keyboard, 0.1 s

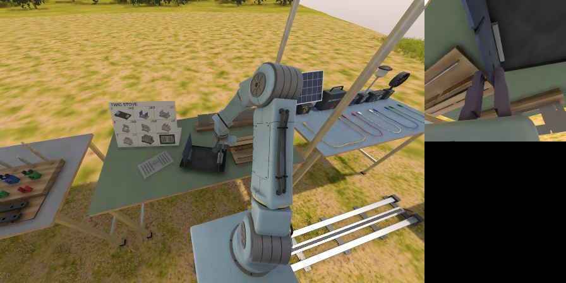R 47 600 525, 0 100 0, -99 0 16, 16. Base. Camera 743, 0 72 69, 100 0 0

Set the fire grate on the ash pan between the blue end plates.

> a1
